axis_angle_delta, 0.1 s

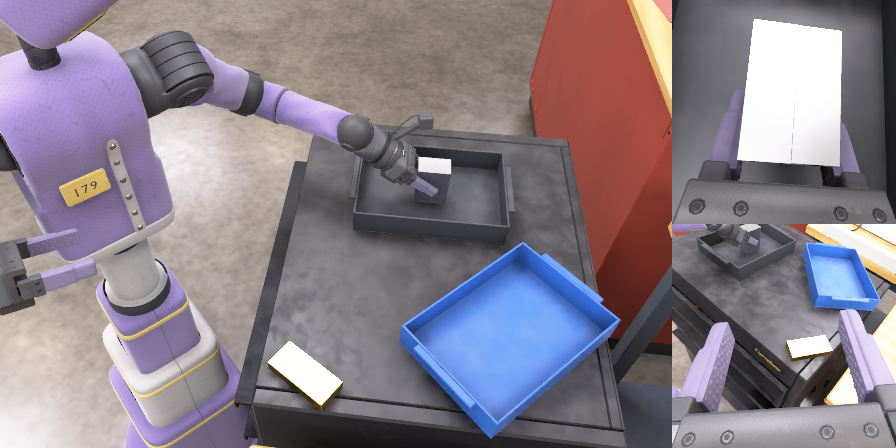R 263 -83 331, 10 98 -18, 96 -5 29, 68. L 236 530 53, 58 58 -57, 71 -71 0, 40. Camera 773 -110 856, -52 40 -75, 61 79 0

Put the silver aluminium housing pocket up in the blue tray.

right position: 0.0 0.0 0.0; rotation: 0.75 -0.66 -0.07 0.1
left position: 1.0 -1.2 2.6; rotation: 0.53 -0.41 0.74 0.7; gripper: 2.8
